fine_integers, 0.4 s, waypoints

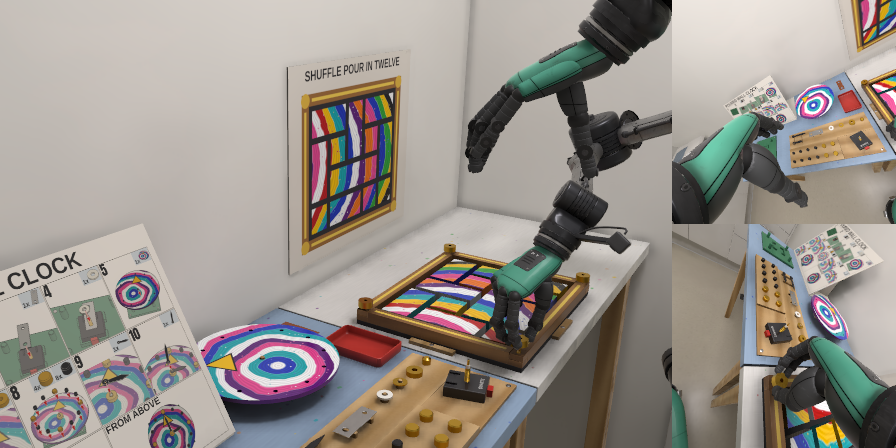R 373 60 56, 0 0 -100, 73 68 0, 17, tips 15 29 124, 24 60 125, 6 62 126, -10 43 56, -22 42 51. L 377 309 386, 0 0 -100, -100 0 0, 96, tips 15 12 123, 21 -106 124, 4 -106 125, -13 -107 122, -28 -104 102. Base. Camera 364 1119 574, 26 -91 -32, -96 -28 1
37309,6001,5582,12598,28765,-44,1721,1462,2871,12443,2419,6003,12517,612,6181,12573,-1041,4265,5604,-2196,4203,5089,37655,30852,38648,-22206,22210,25,9600,1503,1201,12308,2109,-10569,12423,402,-10622,12529,-1254,-10689,12155,-2815,-10439,10221,0,0,0

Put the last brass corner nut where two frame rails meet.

37336,6232,5361,12545,28772,21,236,1593,4410,12033,2306,5393,12318,572,5353,12251,-1064,4295,5599,-2157,4203,5082,37642,30861,38647,-22206,22218,3,9600,1500,1198,12308,2112,-10566,12424,402,-10620,12530,-1257,-10691,12154,-2816,-10436,10223,-6,43,8
